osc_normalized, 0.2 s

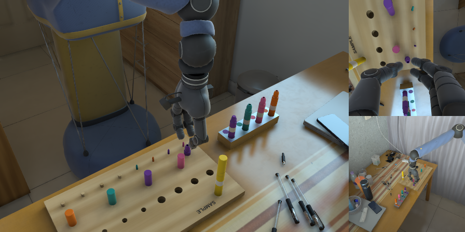R 852 -81 86, -5 0 -100, -99 14 5, 18, tips 0 -21 177, 15 20 178, -15 19 178. Base. Camera 1369 -462 686, -65 42 -64, 54 84 0

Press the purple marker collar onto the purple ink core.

[0.001, 0.000, -0.028, 0.000, 0.000, 0.000, 0.77, 0.000, 0.000, 0.000, 0.000, 0.000, 0.000, 0.000, 0.000, 0.000, 0.000, 0.000, 0.000]
